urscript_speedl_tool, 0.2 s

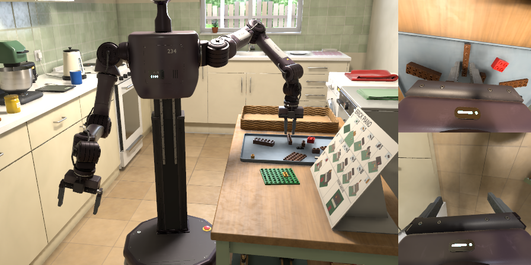R -424 639 1100, -27 96 0, 96 27 -1, 110. L 421 570 1647, 0 100 0, 99 0 -14, 23. Base. Camera 623, -1 33 95, 100 2 0

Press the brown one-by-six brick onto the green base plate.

speedl(in_tool([0.000, 0.000, 0.000, 0.00, 0.00, 0.00]), a=5) # right
rq_move(0) # right
speedl(in_tool([-0.002, 0.005, 0.040, 0.00, 0.00, 0.00]), a=5) # left
rq_move(201) # left
set_base([0.000, 0.000, 0.00])
